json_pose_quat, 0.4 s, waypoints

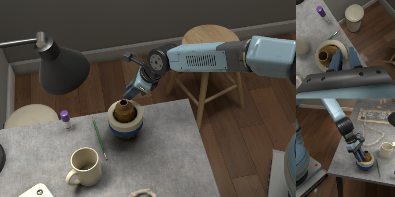R 162 -873 147, 4 -55 -83, -100 -7 0, 24. Camera 996 -528 1213, -60 -20 -77, -28 96 -3
{"arm": {"position": [0.162, -0.873, 0.147], "rotation": [0.197, 0.700, -0.653, 0.210], "gripper": 0.024}}

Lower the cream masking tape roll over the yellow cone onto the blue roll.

{"arm": {"position": [0.150, -0.829, 0.218], "rotation": [0.193, 0.702, -0.655, 0.206], "gripper": 0.066}}
